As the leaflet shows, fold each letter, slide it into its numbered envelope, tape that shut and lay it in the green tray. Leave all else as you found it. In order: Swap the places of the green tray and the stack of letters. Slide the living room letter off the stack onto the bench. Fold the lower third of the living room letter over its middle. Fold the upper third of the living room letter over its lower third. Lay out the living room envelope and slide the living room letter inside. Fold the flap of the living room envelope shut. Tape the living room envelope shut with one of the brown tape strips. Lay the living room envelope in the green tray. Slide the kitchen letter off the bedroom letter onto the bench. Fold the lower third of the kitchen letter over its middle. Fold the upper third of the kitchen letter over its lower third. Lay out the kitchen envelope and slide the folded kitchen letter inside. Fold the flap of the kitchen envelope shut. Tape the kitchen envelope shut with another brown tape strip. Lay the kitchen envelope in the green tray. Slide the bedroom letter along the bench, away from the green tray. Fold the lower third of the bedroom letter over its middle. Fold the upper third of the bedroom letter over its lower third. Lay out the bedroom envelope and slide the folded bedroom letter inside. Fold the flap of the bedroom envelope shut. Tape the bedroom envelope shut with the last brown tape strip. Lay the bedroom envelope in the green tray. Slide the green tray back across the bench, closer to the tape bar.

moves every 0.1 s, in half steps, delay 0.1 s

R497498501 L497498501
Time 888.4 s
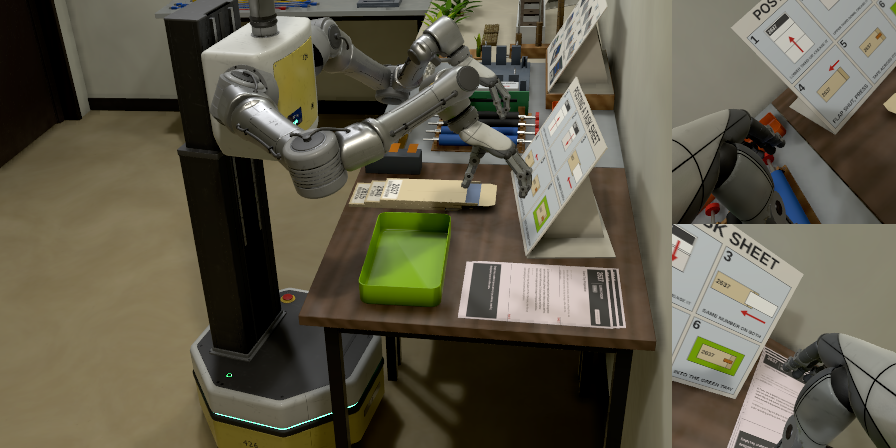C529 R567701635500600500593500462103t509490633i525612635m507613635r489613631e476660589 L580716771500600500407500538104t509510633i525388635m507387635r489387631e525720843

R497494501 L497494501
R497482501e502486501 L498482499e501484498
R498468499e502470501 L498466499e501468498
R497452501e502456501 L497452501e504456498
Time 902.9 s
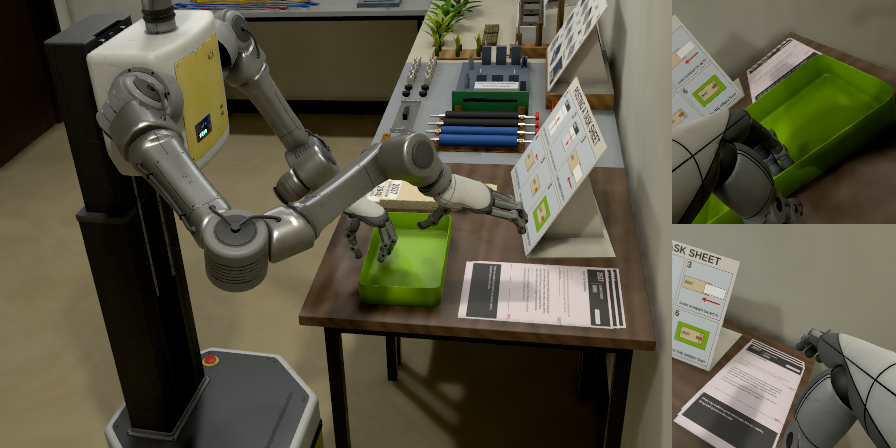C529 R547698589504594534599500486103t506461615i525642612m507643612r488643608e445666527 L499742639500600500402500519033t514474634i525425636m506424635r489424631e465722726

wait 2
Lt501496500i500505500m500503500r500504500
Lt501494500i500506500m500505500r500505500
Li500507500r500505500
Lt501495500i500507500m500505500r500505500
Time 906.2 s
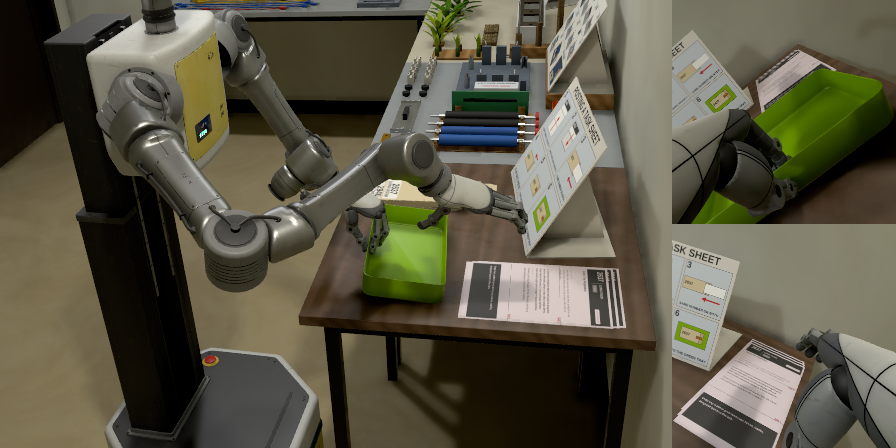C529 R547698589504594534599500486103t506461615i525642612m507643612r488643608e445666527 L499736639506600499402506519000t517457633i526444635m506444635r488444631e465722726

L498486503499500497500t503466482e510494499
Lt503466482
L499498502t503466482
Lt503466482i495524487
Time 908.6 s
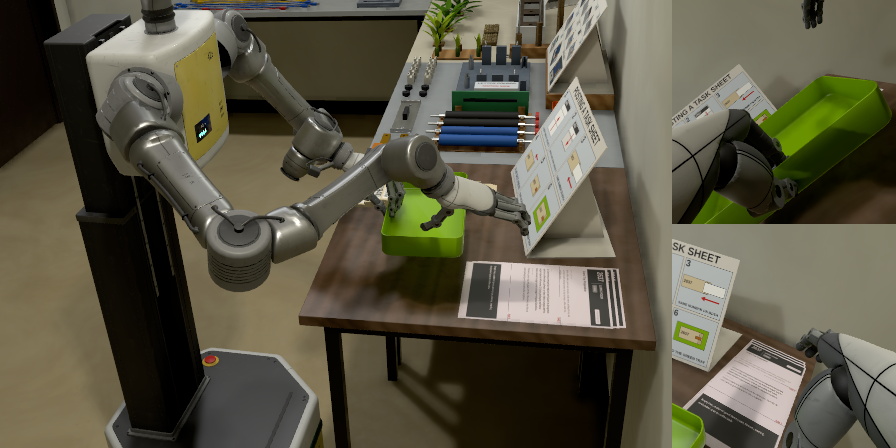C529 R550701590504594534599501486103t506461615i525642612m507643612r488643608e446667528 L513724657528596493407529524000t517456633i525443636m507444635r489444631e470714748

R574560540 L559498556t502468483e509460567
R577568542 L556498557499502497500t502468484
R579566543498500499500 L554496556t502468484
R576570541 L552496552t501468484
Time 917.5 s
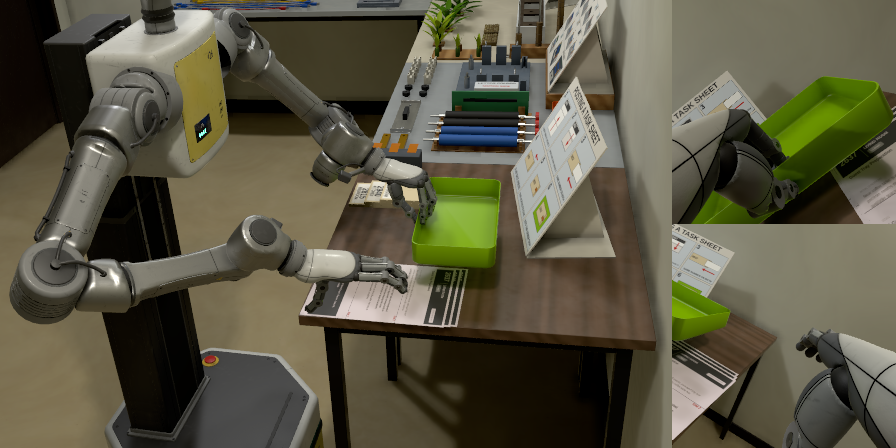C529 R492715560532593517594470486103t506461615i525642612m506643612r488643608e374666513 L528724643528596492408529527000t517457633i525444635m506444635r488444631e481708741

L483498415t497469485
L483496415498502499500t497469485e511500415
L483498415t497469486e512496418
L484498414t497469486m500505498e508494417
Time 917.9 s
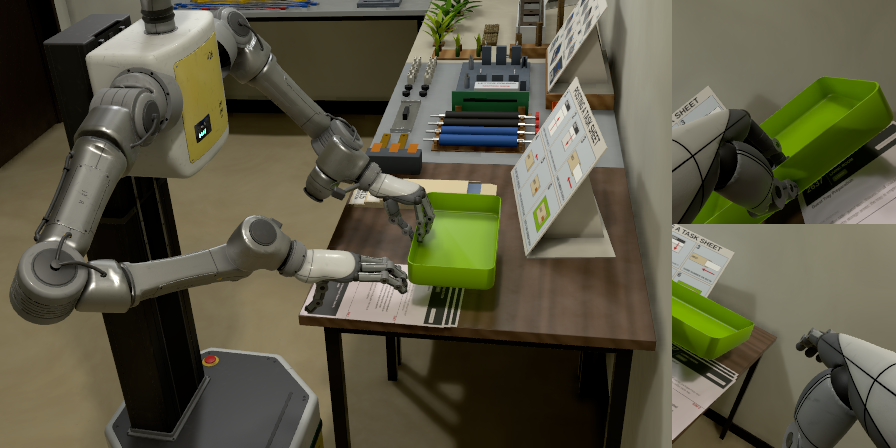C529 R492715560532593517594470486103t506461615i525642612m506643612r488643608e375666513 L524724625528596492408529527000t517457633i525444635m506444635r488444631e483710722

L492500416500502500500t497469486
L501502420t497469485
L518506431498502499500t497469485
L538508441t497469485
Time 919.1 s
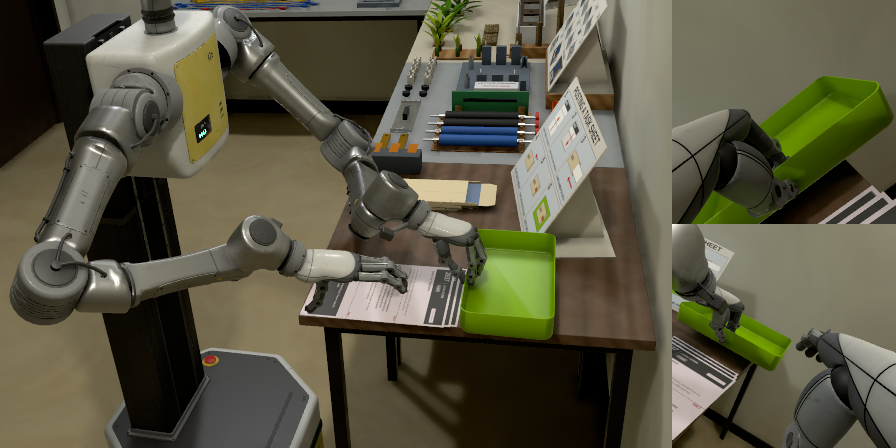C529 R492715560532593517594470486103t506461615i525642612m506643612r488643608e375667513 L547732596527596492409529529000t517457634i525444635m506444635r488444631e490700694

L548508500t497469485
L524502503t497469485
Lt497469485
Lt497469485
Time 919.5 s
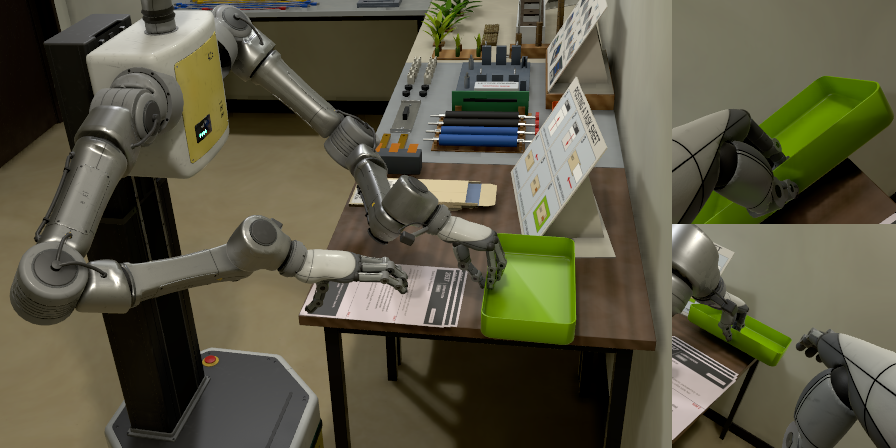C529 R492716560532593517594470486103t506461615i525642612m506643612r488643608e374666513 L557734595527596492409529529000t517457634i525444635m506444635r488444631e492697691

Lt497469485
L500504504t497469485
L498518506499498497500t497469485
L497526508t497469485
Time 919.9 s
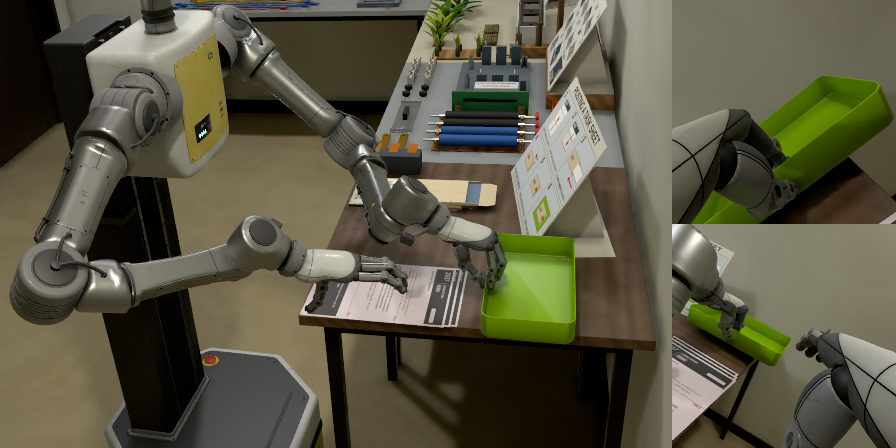C529 R492715560532593518594470486103t506461615i525642612m506643612r488643608e374666513 L557734595528596491409529529000t517457634i525444635m506444635r488444631e492697692

L497524508500498500500t497469485
L498520506500498500500t497469485
L498518503t497469485r501505498
L498514503t497469485
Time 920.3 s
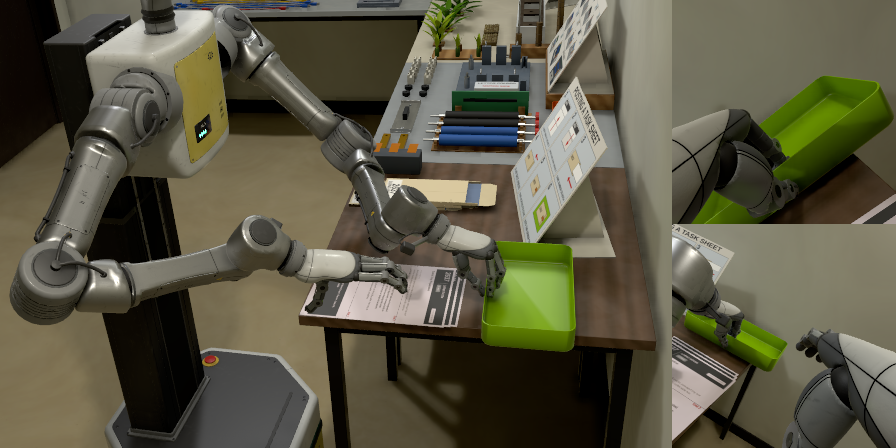C529 R492715560532593518594470486103t506461615i525642612m506643612r488643608e374666513 L557741596528596492408529527000t517457634i525444635m506444635r489444631e490699691

Lt497469485
Lt497469485
Lt497469485
Lt497469485
Lt498484494i497514494m500503499r500503499
Lt500501500i500501500m500501500r500501500
Li500499500m500499500r500499500
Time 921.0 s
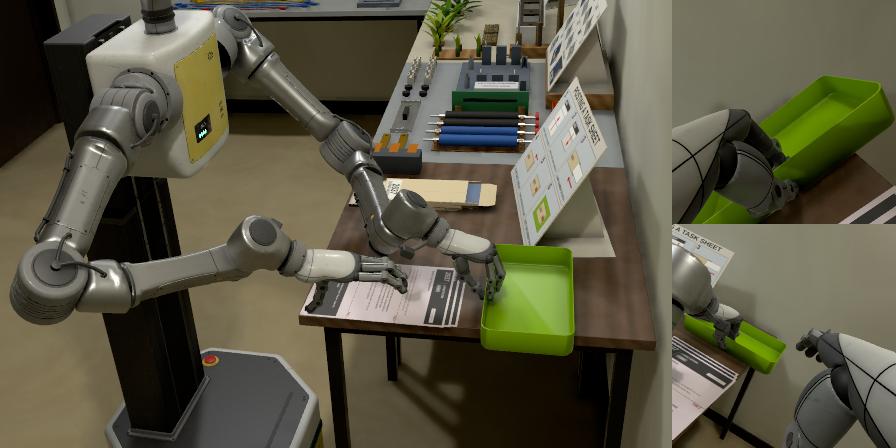C529 R492715560532593518594470486103t506461615i525642612m506643612r488643608e374666513 L557742596528596492408529527000t517457634i524444635m506444635r489444631e489700691

hold
L499498502t500500499i500499499m500499499r500499500
Lm500498500r500498500
Lt499504500i500495500m500495500r500495500
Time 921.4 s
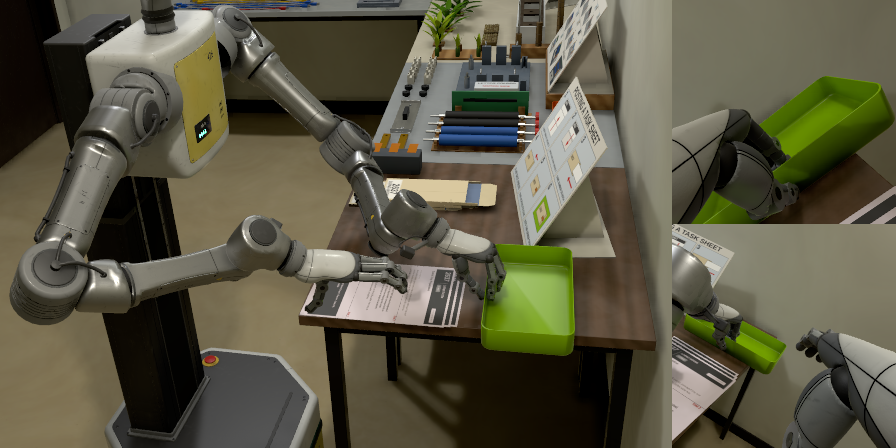C529 R492715560532593518594470486103t506461615i525642612m506643612r488643608e374666513 L557742596529595492408530527002t517460634i525442635m506442635r489442632e489700691

Lt499509500i500489499m500491500r500491499
Lt498512501i500488500m500489500r500491499
Lt498511500i500488500m500488500r499490500
Lt499507500i500492500m500491500r499489501
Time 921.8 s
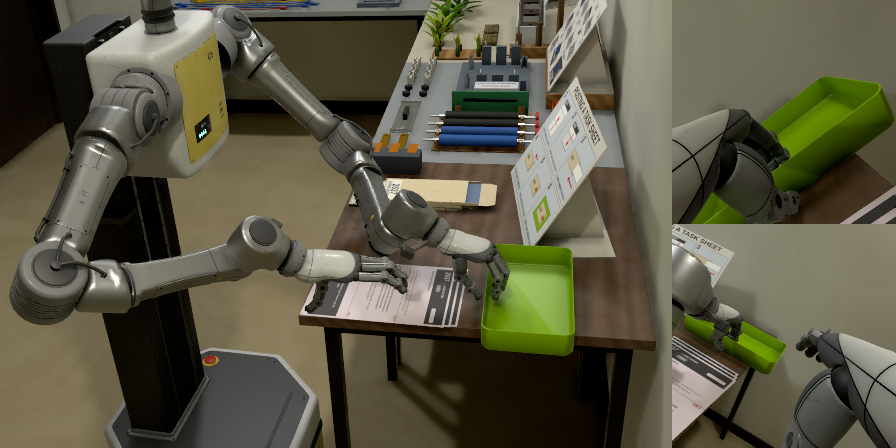C529 R492715560532593518594470486103t506461615i525642612m506643612r488643608e374666513 L557742596529595492408530527022t515470634i525430635m506432635r489433631e489699691

Li500496500
Lr500496500
hold
hold
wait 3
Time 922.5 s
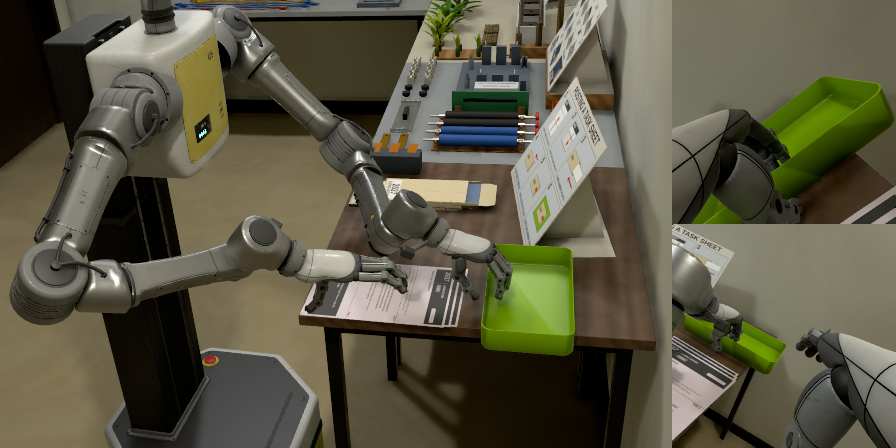C529 R492715560532593518594470486103t506461615i525642612m506643612r488643608e374666513 L557742596529595492408530527034t514475634i525425635m506425635r489424631e489700691

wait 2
L499486502
L499466502
L498448503e518482502
L498440503
L490436508
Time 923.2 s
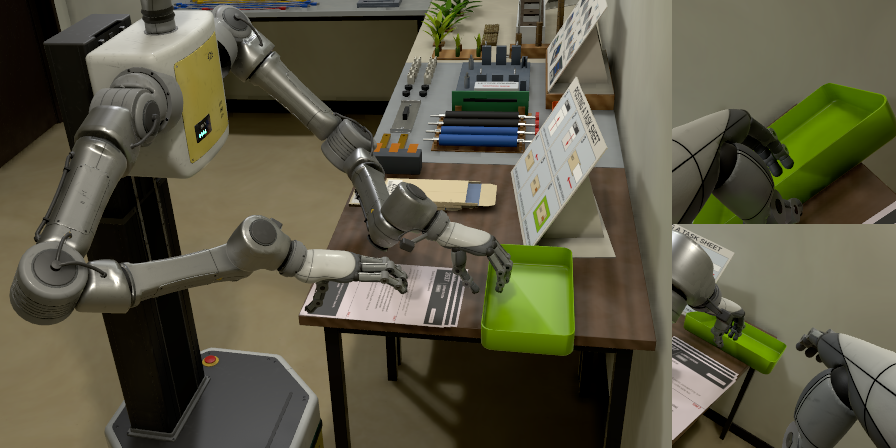C529 R492715560532593518594470486103t506461615i525642612m506643612r488643608e374666513 L557736596529595492408530527034t514475634i525425635m506425635r489424631e491698692

L478432519
L464430531
L451432540e510500533
L448440541
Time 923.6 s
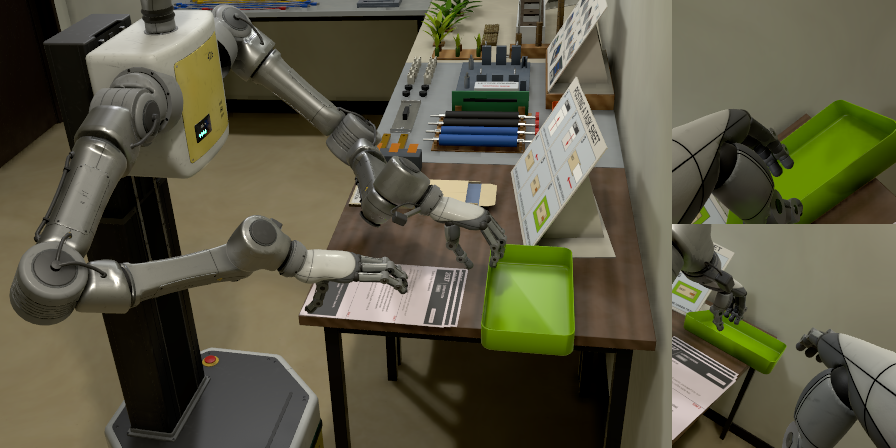C529 R492716560532593518594470486103t506461615i525642612m506643612r488643608e374666513 L553723599529595491409530527034t514475634i525425635m506425635r489424631e494697696

L456450536
L469466526
L485484512
L495496504
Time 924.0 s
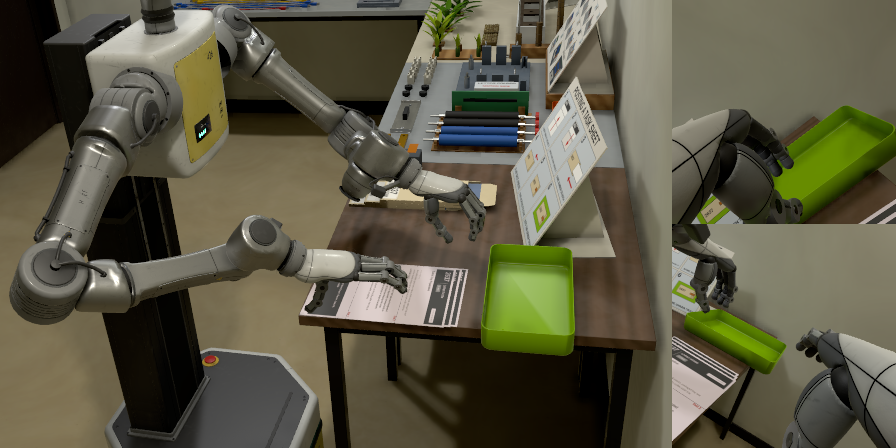C529 R492715560532593518594470486103t506461615i525642612m506643612r488643608e374666513 L545713606529595491409530527034t514475634i525425635m506425635r489424631e494698702

hold
hold
B496502499
B486506497
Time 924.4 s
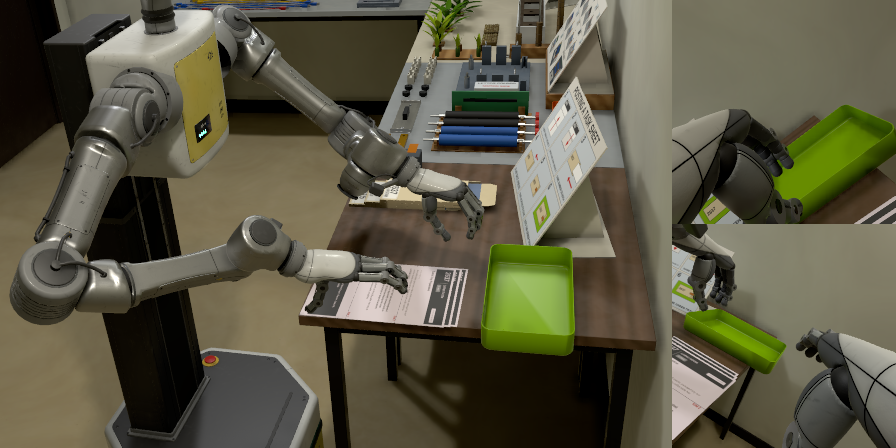C529 R492716560532593518594470486103t506461615i525642612m506643612r488643608e374666513 L544712606529595492408530527034t514475634i525425635m506425635r489424631e494698702

B473513495
B460519492
B451524491
B447526490
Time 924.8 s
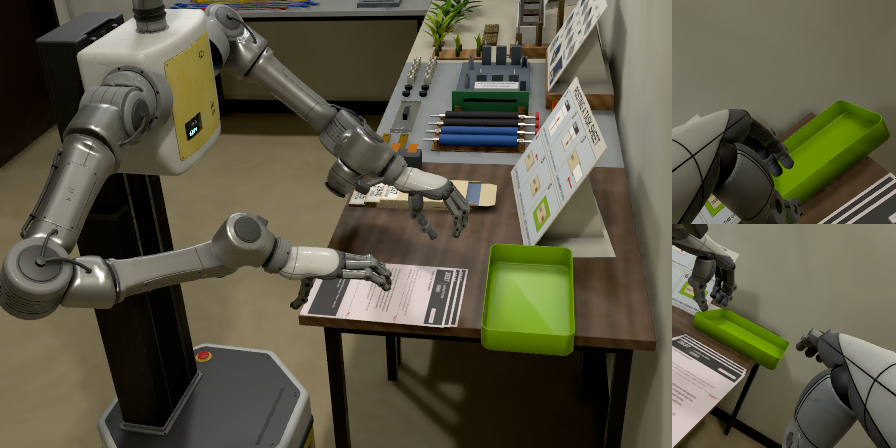C529 R483716565532593517594470485103t506461615i525642612m506643612r488643608e364666520 L535712611528596491409529528034t514475634i525425635m506425635r489424631e486698708

B450525490
B458521491
B468515494
B482508497
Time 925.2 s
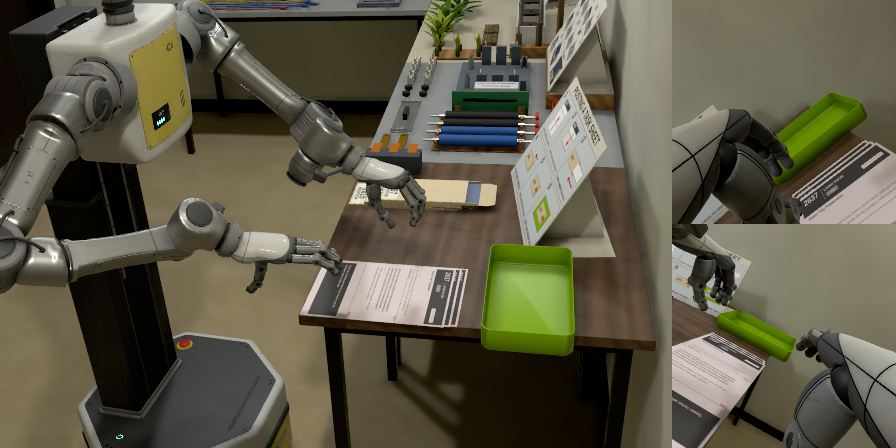C529 R462715578533593516594469483103t506461615i525642612m506643612r488643608e343667536 L515712623528595490410530531034t514475634i525425635m506425635r489424631e470698720

hold
hold
hold
hold
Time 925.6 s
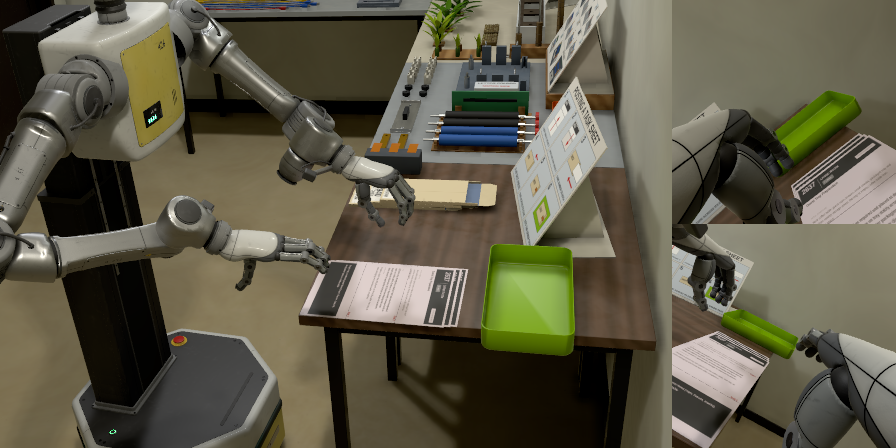C529 R458715580533593516594470482103t506461615i525642612m506643612r488643608e338667539 L511712625528595490410530531034t514475634i525425635m506425635r489424631e467698722

hold
hold
hold
hold
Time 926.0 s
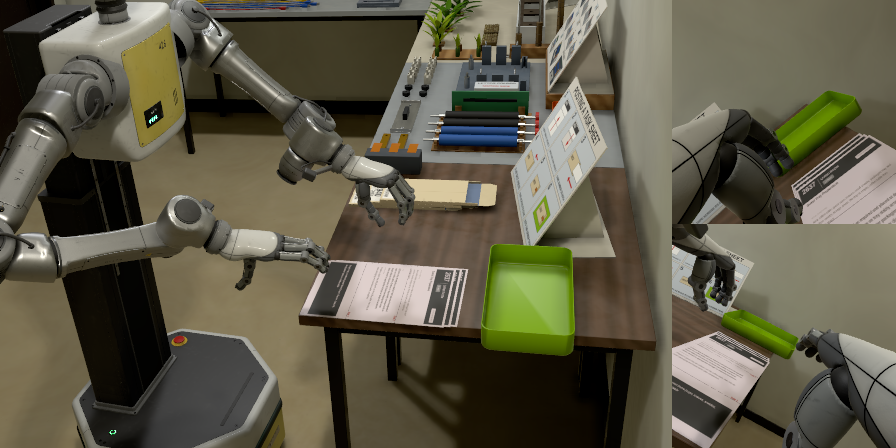C529 R458715581533593516594470482103t506461615i525642612m506643612r488643608e338666539 L511712625528595490410530531034t514475634i525425635m506425635r489424631e467698722

hold
hold
hold
Rt500503503i498496505m499490505r500497502
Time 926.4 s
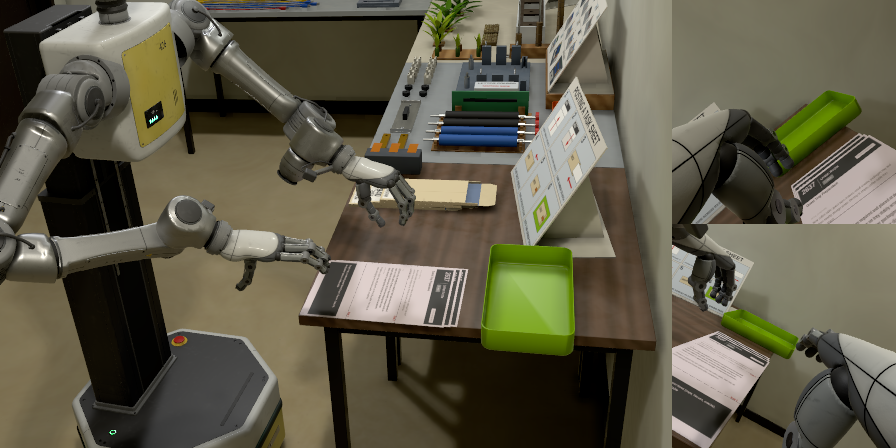C529 R458715580533593516594470482103t506461615i525642612m506643612r488643608e338666539 L511712625528595490410530531034t514475634i525425635m506425635r489424631e467698722

Rt501511510i495487514m498457510r499473512
Rt502520514i493477519m499422493r498426505
Rt503523513i494480514m501420471r500409472
Rt502518509i496481509m502450460r502434451
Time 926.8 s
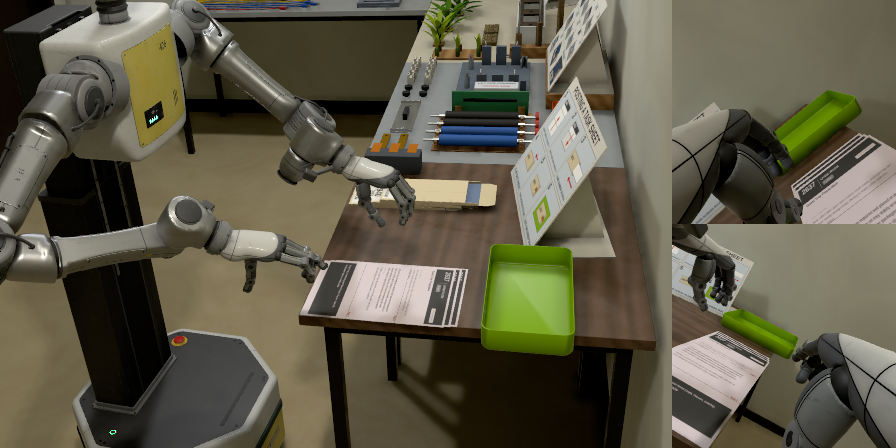C529 R458715580533593516594470482103t507475626i519626628m505579616r486589620e338666539 L512712625528595490410530531034t514475634i525425635m506425635r489424631e467698722

Rt501511505
hold
Rm500499497
Li500499500
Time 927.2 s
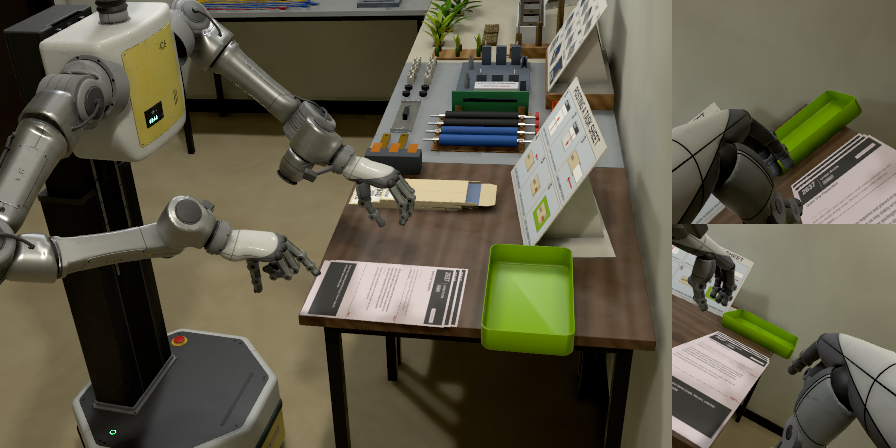C529 R458715580533593516594470482073t509490633i516612634m507547581r489543572e338666539 L512712625528595490410530531034t514475634i525425635m506425635r489424631e467698722

Lt498509502i501487500m500494500r500498500
Lt495531500i501463495m500479499r500486500
Lt493548492i500447485m500456492r500464495
Lt494549483i499453481m500445481r500447485
Lt496535481i499468481m500455478r500452480
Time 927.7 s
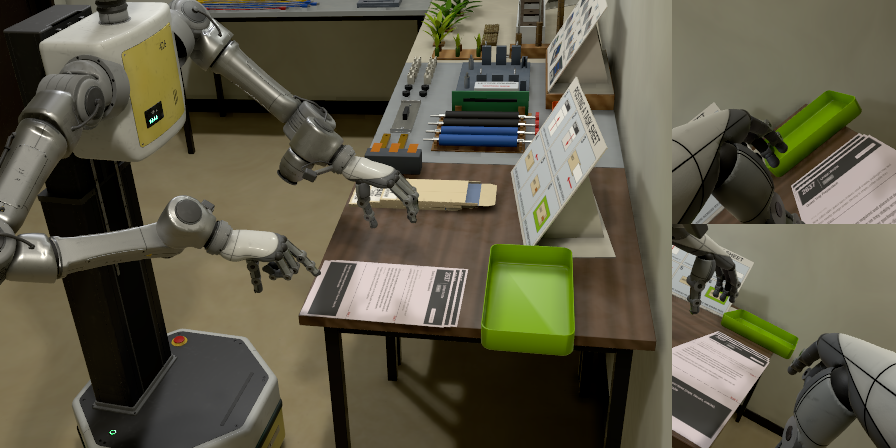C529 R458715580533593516594470482073t509490633i516612634m507547581r489543572e338666539 L512712625528595490410530531092t510504634i526389631m506402634r489408631e467698722

Lm500476485
Lt499507493
Lm500498498r500494495
hold
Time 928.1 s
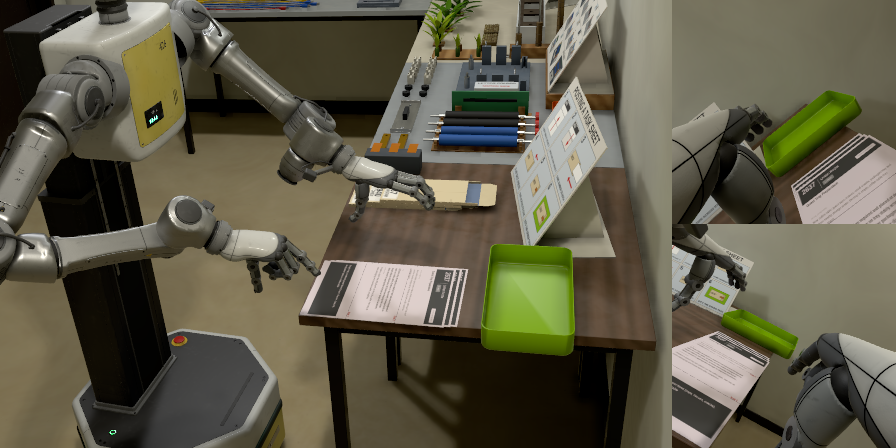C529 R458715580533593516594470482073t509490633i516612634m507547581r489543572e338666539 L511712625528595490410530531104t506538616i525358612m507358613r489361612e467698722

hold
hold
R526500504t501505501i500492502 L506522499494504510500
R554504508499502497500t501508501i500488502 L515546495489506521500
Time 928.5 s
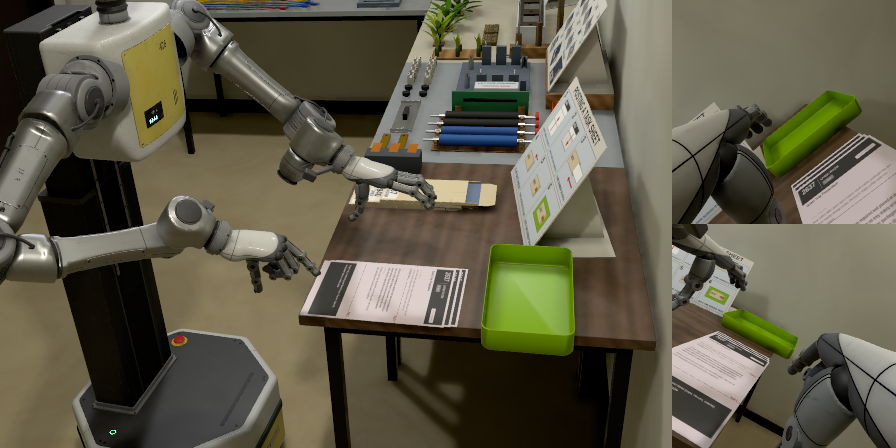C529 R458715580533593516594470482073t509490633i516612634m507547581r489543572e338666539 L512712625528595490410530531104t506539615i525358612m507357612r489357608e467698722

R582508509498504496500t502510500i500487501 L523566493486508529500
R595508511496504495500t502510500i500489500 L524570492483510530500
R602508511496504495500t502510500i500490500 L523574491482512531500e496508514
R603508513496504495500t502510500i500490500 L521572492482510531500e498504511
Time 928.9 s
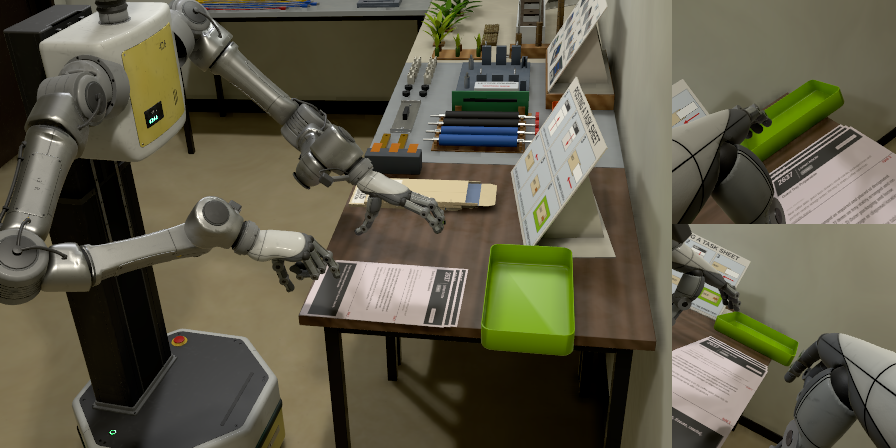C529 R474717581535592514593468481054t511501634i516597636m507547581r489543572e352676541 L515724622510598481407516535104t506539615i525357612m507357612r489357608e465700725

R603508513497504493500t502510500i500489500 L521566492482510529500e501500503
R604506512497504493500t502511500i500489500 L518558495484508525500
R602508511496504495500t502510500i500489500e595532534 L511534498490504515500
R604508512496504495500t501509500i500489500e594526538
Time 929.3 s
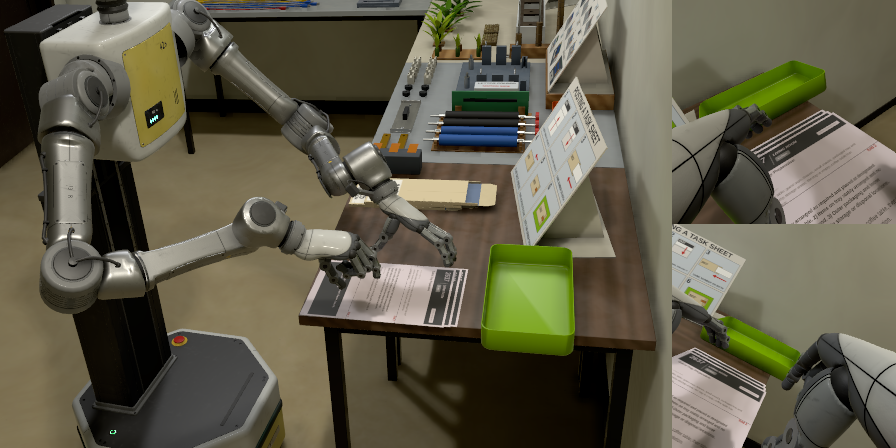C529 R493719583538592512591465479037t512512634i516585636m507547581r489543572e372686546 L518737620489595472408502540104t506539615i525357612m507357612r489357608e465701726

R604508512495504492500t501508500i500494500e593526545
R604508512495504492500t501507500i500494499
R602508511497504493500t501508500
R602510511497504493500t500506499i501489498m500500499r500500499
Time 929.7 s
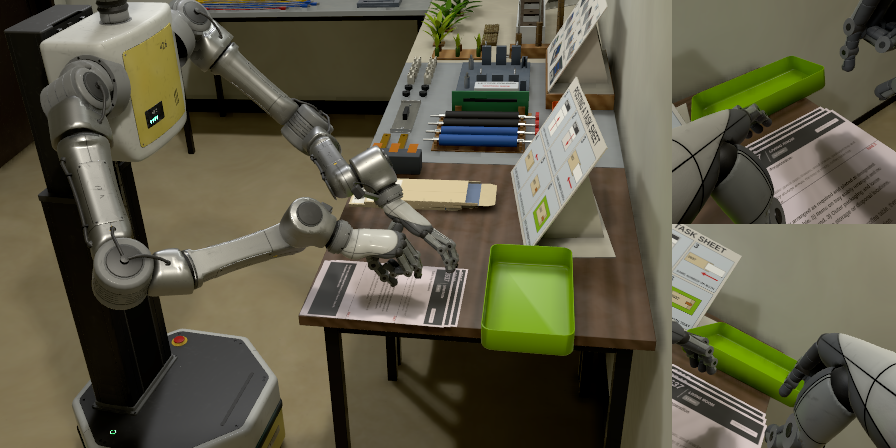C529 R515722585542591509589461478021t514523634i516574636m507547580r489543572e391690555 L519740619485594469409499541104t506539615i525357612m507357612r489357608e465701726

R593520510496504495500t500499500i500500501m500501500r501500500
R577534509496504495500t500500501i500501500
R545546507t500503500i500498500
R515552502t501517496i502484495m500500497r500500497e513526539
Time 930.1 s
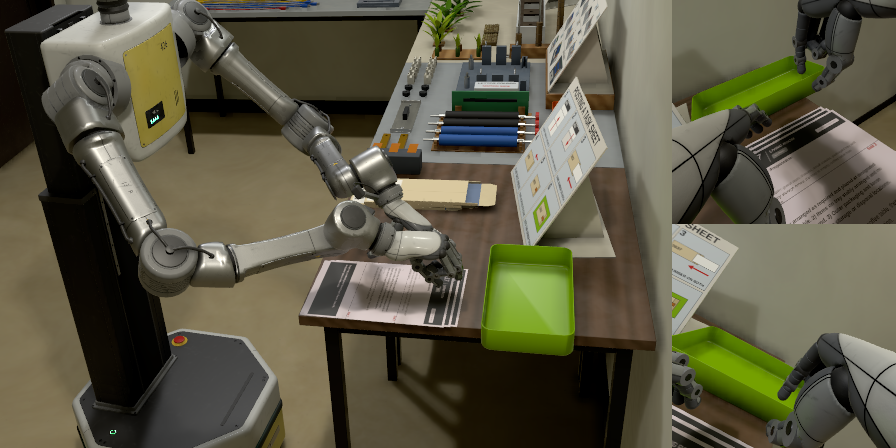C529 R538726587544589506588458477015t515527634i517570635m507547580r490543571e408693567 L519740619485594469409499541104t506539615i525357612m507357612r489357608e464701726

R498536499t500502500i499501501m500499500r499500500e502518523
R496514500i499506501e501508510
Rm500500502
hold
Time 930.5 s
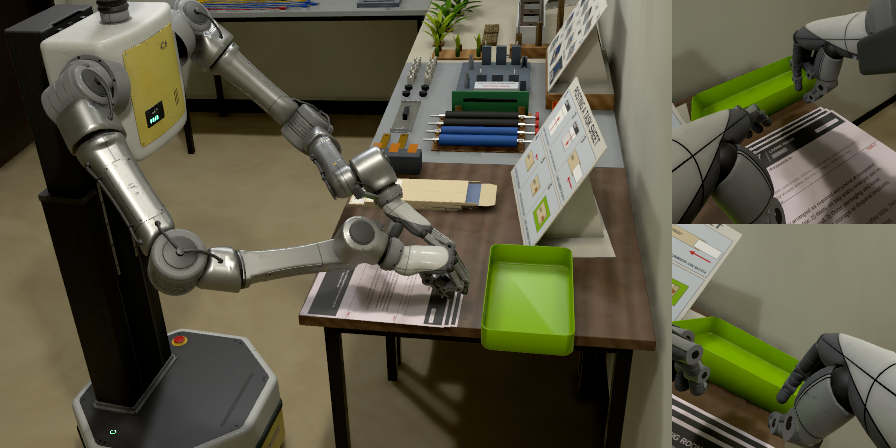C529 R540734587545589506587457477007t516534634i517567635m507547580r489543571e409697571 L519740619485594469409499541104t506539615i525357612m507357612r489357608e464701726

R499502502 L499500502
R499520502 L499514502
R499540502 L501528503
R500546500 L501534503
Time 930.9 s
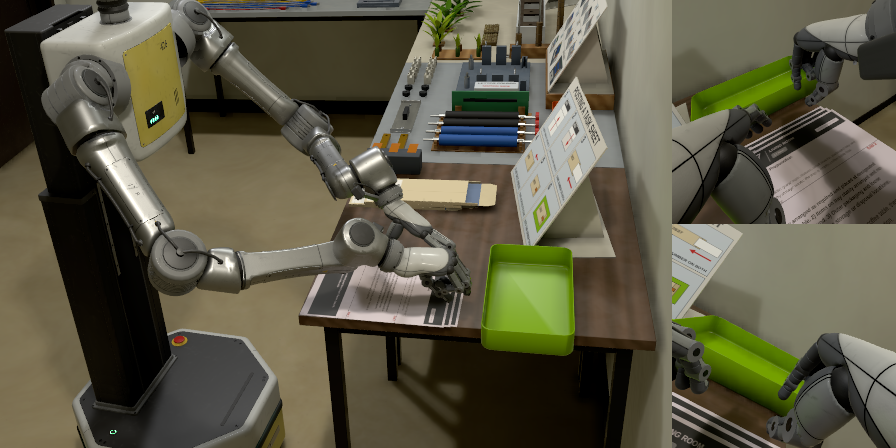C529 R540736587546589506587457477011t515531634i517570635m507547581r489543571e409698572 L519741619485594469409499541104t506539615i525357612m507357612r489357608e464701725

R500536500 L501532503
R499520502 L499528502
L498522503
R499504502 L497512501
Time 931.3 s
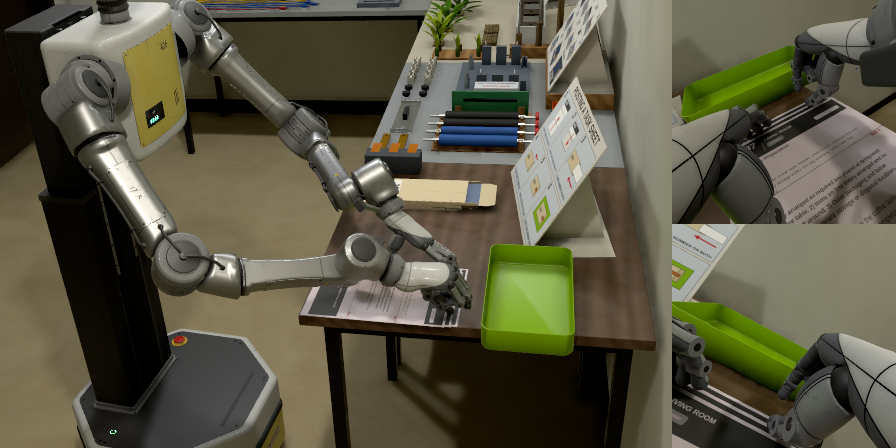C529 R540743587546589506587457477009t516533634i517570635m507547581r489543571e409701576 L519749619485594469409499541104t506539615i525357612m507357612r489357608e462703725

Rt499496501 L498508503
Rt499495501 L496506521
L493506541
Rt499494501 L490506557m499501501r499502501
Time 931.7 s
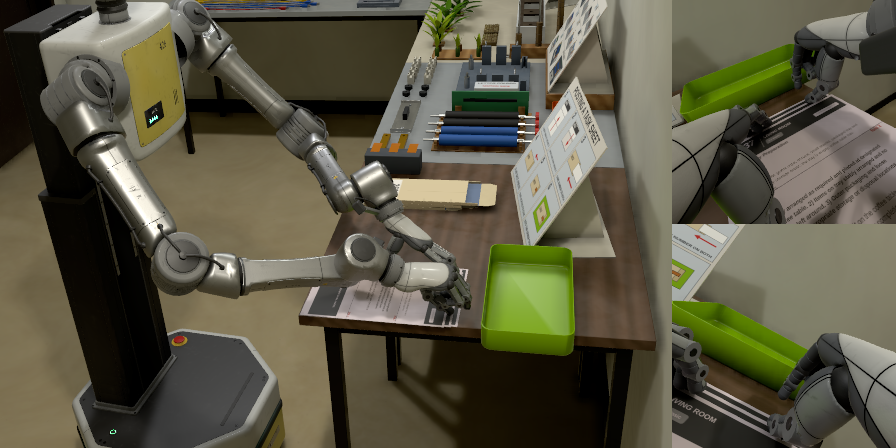C529 R540743587546589506587457477009t516534634i517570635m507547581r489543571e409701577 L519749620485594469409499541104t506539614i525357612m507357611r490355607e462704725

Rt499493501 L489506566r498502502
L487506572e494512569
Rt499493501 L486506574r498502502
Rt499492501 L486506574r498503502
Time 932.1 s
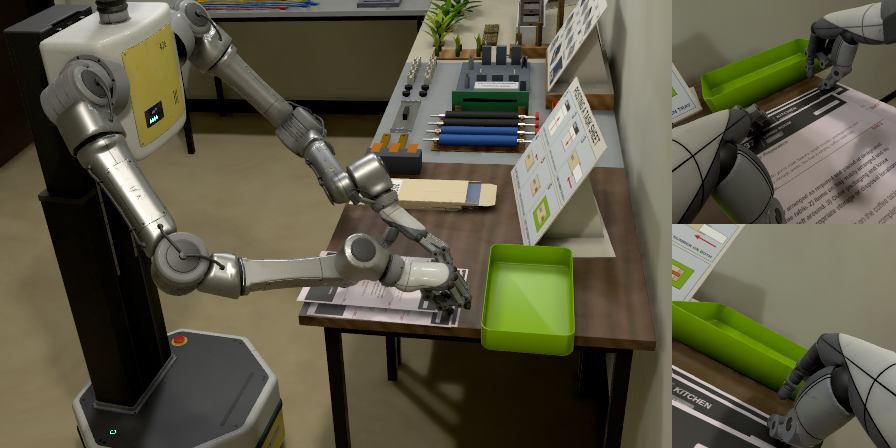C529 R540743587546589506587457476009t516533634i517570635m507547581r489543571e409701577 L517749631485594469409499541104t506539614i525357612m507357612r489356607e460707738

L486506574m499502502
Rt499492502 L487506572m499501501
Rt499491502 L484506573
L484506573
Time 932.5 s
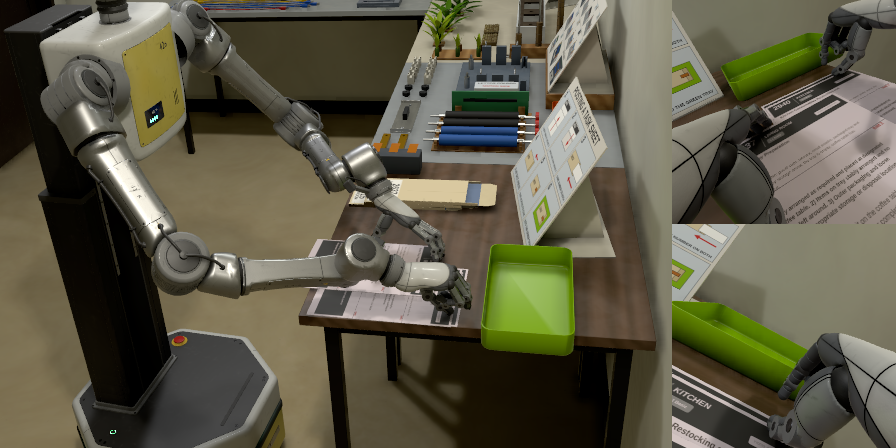C529 R541743587546589506587457477010t516532633i517570635m507547581r489543571e409701577 L515750647486594469409499541104t506539614i525357612m506357613r488357608e457709752

Rt498491502 L486506574e485494569
Rt498490502 L487506572m500501500r500502502
L487506572
L485506571
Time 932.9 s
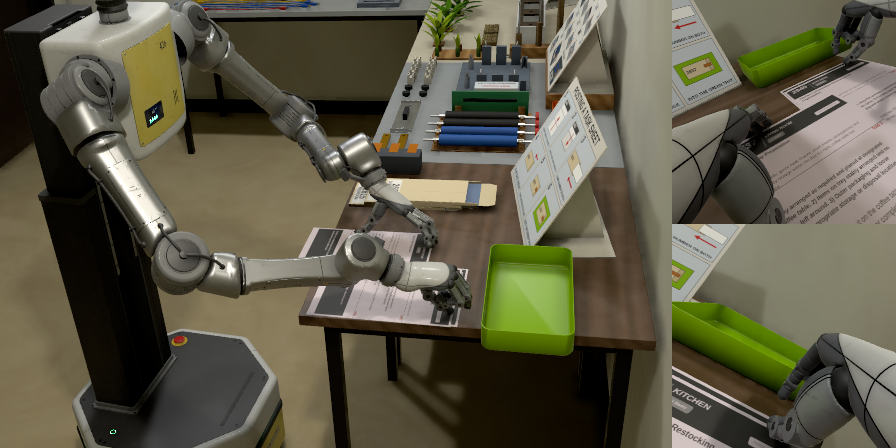C529 R541743587546589506587457477010t516532634i517570635m507547581r489543571e409701577 L512750662486594469409499541104t506540614i525357612m506357612r489357608e454708766

L485506571
Rt498490501 L487506570
Rt498489501 L487506561r498503502
L491506540
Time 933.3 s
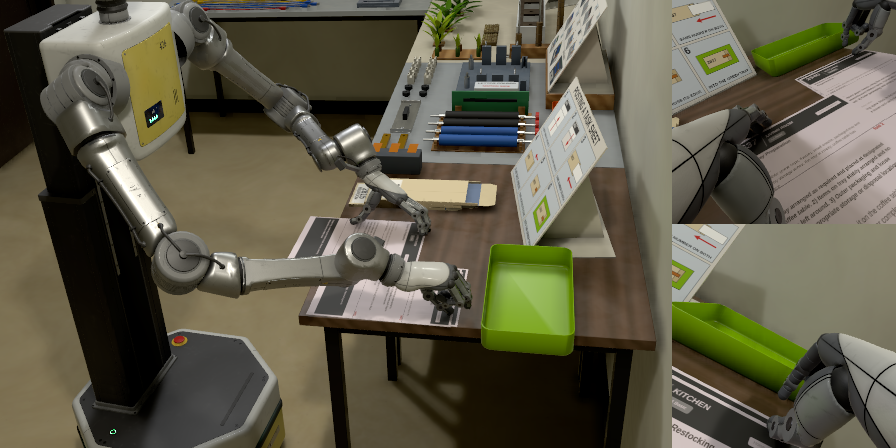C529 R541743587546589506587457477010t515532634i517570635m507547581r489543571e409701577 L510750674486594469409499541104t506539614i525357612m507358612r490356608e449706779

hold
Rt498489502
hold
R494502498t498486501i500504500 L499504502r497503502
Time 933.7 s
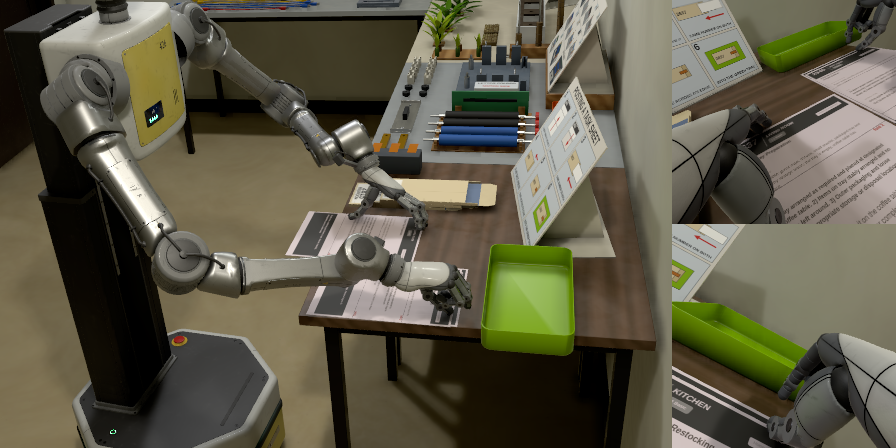C529 R541743587546589505587457477011t515531634i517570635m507547581r489543571e409701577 L509750681486594469409499541104t506539614i525357612m507358612r490357608e447705783

R484482492t497481501i500507501 L507486500497496498500
R467460489498500499500t496478500i499509500 L520470498494490494500
R438452508497502493500t497483499e444508465 L540464492489482488500m500499500r499500500
R413454540494504487500t501503500i500503500e423534487 L559470490485474483500r501498499
